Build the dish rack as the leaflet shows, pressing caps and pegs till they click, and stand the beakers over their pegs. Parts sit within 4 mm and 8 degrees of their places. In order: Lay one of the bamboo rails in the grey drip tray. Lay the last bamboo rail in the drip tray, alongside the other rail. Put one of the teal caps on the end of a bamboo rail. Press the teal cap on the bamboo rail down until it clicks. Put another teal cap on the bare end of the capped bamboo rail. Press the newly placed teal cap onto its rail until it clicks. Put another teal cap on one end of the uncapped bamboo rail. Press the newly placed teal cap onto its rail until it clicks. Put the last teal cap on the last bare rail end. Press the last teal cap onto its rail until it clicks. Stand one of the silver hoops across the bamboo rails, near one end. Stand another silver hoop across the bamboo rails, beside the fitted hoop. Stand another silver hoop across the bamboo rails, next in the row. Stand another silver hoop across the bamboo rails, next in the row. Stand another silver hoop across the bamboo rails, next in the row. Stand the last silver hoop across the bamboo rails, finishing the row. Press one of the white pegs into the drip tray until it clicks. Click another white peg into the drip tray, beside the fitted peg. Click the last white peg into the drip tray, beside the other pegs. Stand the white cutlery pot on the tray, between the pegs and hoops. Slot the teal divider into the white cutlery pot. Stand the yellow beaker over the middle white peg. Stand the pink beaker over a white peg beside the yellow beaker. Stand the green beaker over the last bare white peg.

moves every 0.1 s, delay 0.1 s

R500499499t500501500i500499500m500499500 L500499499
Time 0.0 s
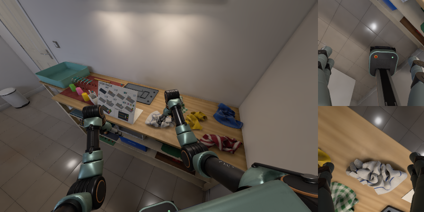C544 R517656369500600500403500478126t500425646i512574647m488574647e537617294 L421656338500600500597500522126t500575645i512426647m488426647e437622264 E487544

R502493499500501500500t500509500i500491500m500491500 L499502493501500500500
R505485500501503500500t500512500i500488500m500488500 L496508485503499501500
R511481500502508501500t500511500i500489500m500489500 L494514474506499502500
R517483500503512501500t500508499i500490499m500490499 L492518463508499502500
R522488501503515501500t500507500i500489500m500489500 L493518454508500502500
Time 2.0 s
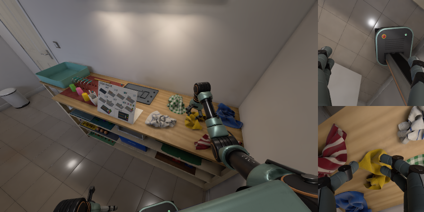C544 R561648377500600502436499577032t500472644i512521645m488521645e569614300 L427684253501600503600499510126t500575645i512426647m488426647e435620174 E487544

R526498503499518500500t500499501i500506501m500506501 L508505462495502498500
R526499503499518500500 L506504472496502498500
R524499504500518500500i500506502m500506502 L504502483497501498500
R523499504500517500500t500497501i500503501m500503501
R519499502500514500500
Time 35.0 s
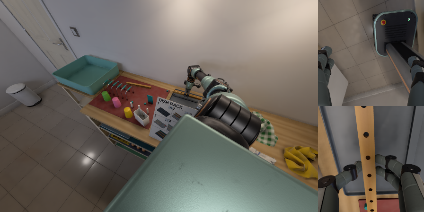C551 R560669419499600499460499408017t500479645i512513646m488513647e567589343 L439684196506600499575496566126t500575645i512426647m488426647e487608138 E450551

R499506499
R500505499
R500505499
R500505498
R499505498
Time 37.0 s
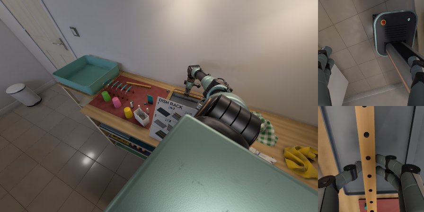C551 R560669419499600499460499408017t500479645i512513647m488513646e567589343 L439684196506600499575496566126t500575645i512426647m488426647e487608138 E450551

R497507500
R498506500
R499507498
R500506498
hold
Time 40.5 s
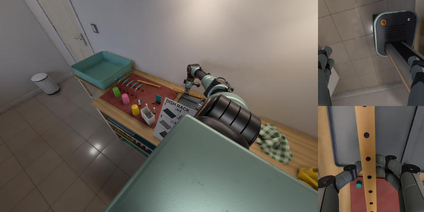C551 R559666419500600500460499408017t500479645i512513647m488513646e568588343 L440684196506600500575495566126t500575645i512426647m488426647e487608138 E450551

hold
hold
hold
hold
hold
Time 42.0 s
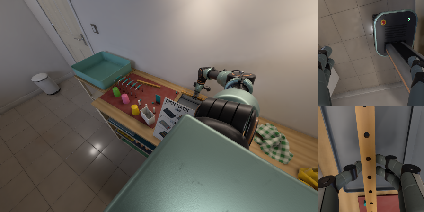C551 R576667410498600498448497414017t500479645i512513647m488513646e582577339 L439684196506600500575496566126t500575645i512426647m488426647e486608138 E450551

hold
hold
R500502498
R500506498
R499507499
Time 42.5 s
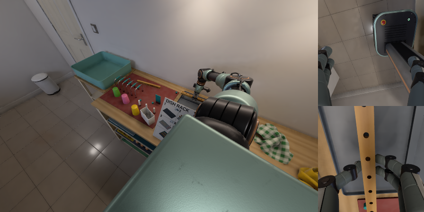C551 R576670410498600498448497414017t500479645i512513647m488513647e581579338 L439684196506600499575496566126t500575645i512426647m488426647e487608138 E450551

R499505499
R499505499
R500505499
hold
hold
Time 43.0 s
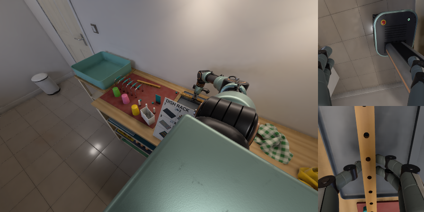C551 R576673410498600498448497414017t500479645i512513647m488513646e579583339 L439684196506600500575496566126t500575645i512426647m488426647e487608139 E450551

R500504499
hold
R500502499
R500498499
R500493499
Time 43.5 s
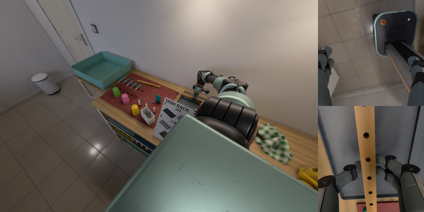C551 R576673410498600498448497414017t500479645i512513647m488513646e579584339 L439684196506600500575496566126t500575645i512426647m488426647e487608139 E450551

R500489499
R500488499
R499491498
hold
hold
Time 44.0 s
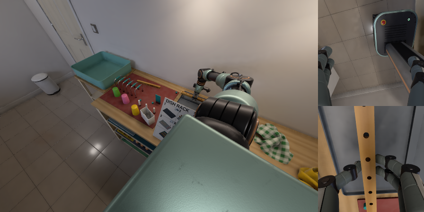C551 R576670410498600498448497414017t500479645i512513647m488513647e581578338 L439684196506600499575496566126t500575645i512426647m488426647e486608138 E450551

hold
hold
hold
R499502500
R497506500
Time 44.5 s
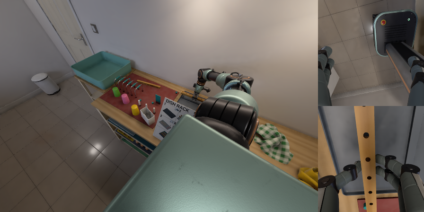C551 R576670410498600498448497414017t500479645i512513647m488513647e581578338 L439684196506600499575496566126t500575645i512426647m488426647e487608138 E450551

R497508500
R499507500
R500506500
R500506499
R500503499
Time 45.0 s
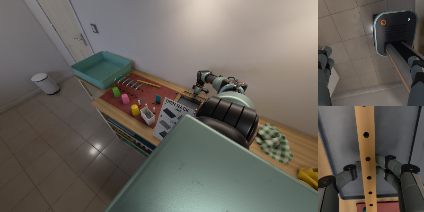C551 R576674410498600498449497414017t500479645i512513647m488513646e578584338 L439684196506600499575496566126t500575645i512426647m488426647e487608138 E450551

hold
hold
R500494499
R500489499
R500487499
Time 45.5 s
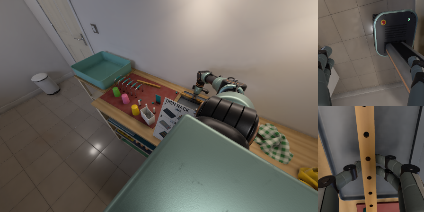C551 R576674410498600498449497414017t500479645i512513647m488513647e578585338 L439684196506600499575496566126t500575645i512426647m488426647e487608138 E450551

R499488498
R499492498
hold
hold
hold
R500500499499500499500
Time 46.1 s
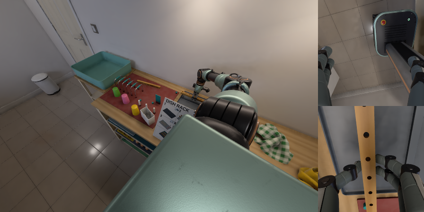C551 R576670410498600498448497414017t500479645i512513647m488513647e581580338 L439684196506600499575496566126t500575645i512426647m488426647e487608138 E450551

R500501498498500498500
R499502498498500497500
R499502498498500497500
R500504498498500498500
R500505498
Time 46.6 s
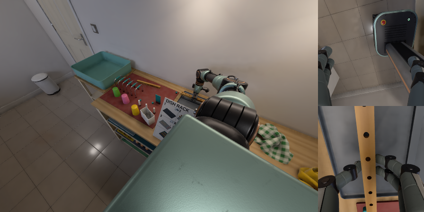C551 R576672410501600495448496414017t500479645i512513647m488513647e578583339 L439684196506600499575496566126t500575645i512426647m488426647e487608138 E450551

R500506499
R500506499
R500505499
hold
hold
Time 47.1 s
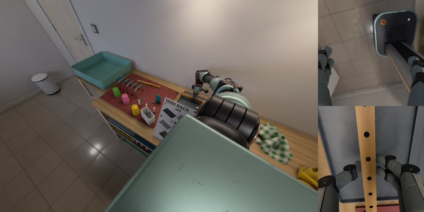C551 R576674410502600494448496414017t500479645i512513647m488513646e575587340 L439684197506600500575496566126t500575645i512426647m488426647e487608139 E450551

hold
R500498499
R500493499
R499490499
R499488499
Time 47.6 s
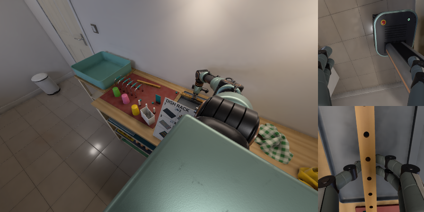C551 R576673409502600494448496414017t500478645i512513647m488513646e576585339 L439684196506600499575496566126t500575645i512426647m488426647e487608138 E450551

R499491498
hold
hold
hold
hold
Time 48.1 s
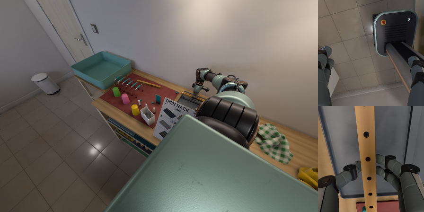C551 R576670410502600494448496414017t500478645i512513647m488513646e578583339 L439684196506600499575496566126t500575645i512426647m488426647e487608138 E450551

hold
R500502501
R500506502
R499508501
R499507500
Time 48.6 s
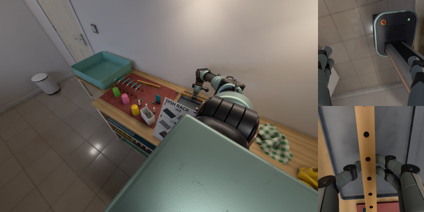C551 R576672410502600494448496414017t500478645i512513647m488513646e576585340 L439684196506600499575496566126t500575645i512426647m488426647e487608138 E450551

R499506500
R500506499
R500503499
hold
hold
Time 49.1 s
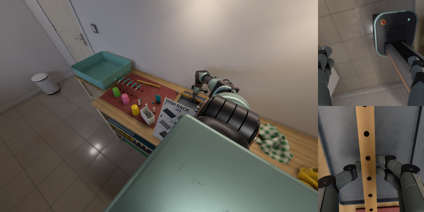C551 R576676410502600494448496414017t500479645i512513647m488513646e572588340 L439684196506600499575496566126t500575645i512426647m488426647e487608138 E450551

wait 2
R500494499
R500490499
R500487499
R499488498
R500491498
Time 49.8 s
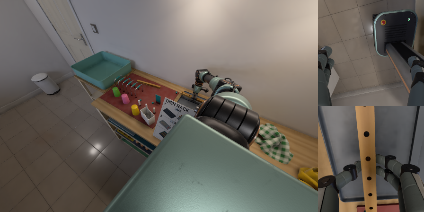C551 R576673411502600494448496414017t500479645i512513647m488513647e575586340 L439684196506600499575496566126t500575645i512426647m488426647e487608138 E450551

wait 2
R499499499
R499499499
hold
R502499497
R505499495499500499500
